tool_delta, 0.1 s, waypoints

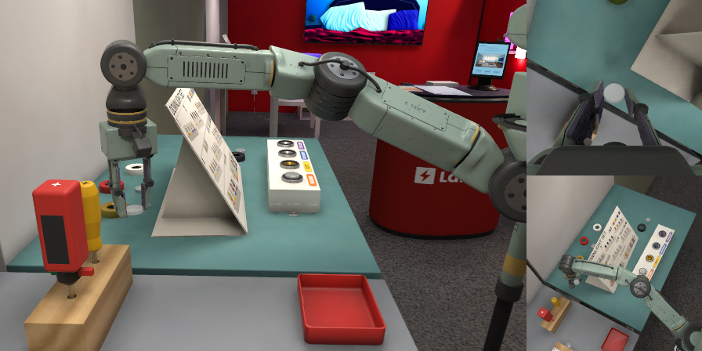R -229 315 717, -3 100 5, 84 0 54, 34. Base. Camera 413, 1 34 94, 100 -3 0

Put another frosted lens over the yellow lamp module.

R491496471501496494494 B500500500
